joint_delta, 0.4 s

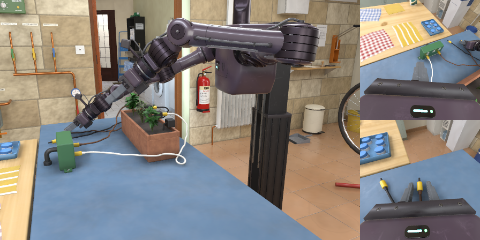R joints 64 13 -78 44 -15 -33 -93, 810 -113 838, 81 -2 -59, -2 -100 0, 34. L joints 121 84 -113 116 -47 -8 -75, 578 325 1060, 74 -20 -64, -26 -96 -1, 0. Torso joints 697. Base. Camera 522 1166 1222, -17 -95 -27, -98 18 0

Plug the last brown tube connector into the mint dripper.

R500499500498500501500466 L500500500500500500500501
